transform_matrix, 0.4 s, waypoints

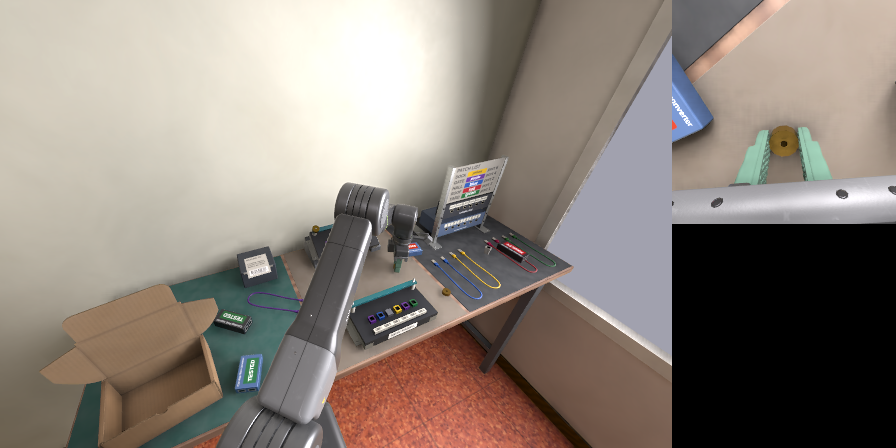R 505 -549 14, 0 1 -100, -85 52 0, 27. Base. Camera -87 -39 731, 75 -33 -57, -40 -92 0
matrix: -0.519 -0.855 -0.001 0.505 -0.855 0.519 0.006 -0.549 -0.005 0.004 -1.000 0.014; gripper: 0.027
base: 0.000 0.000 0.000

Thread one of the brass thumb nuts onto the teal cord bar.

matrix: -0.519 -0.855 -0.006 0.505 -0.855 0.519 -0.001 -0.549 0.004 0.004 -1.000 0.017; gripper: 0.000
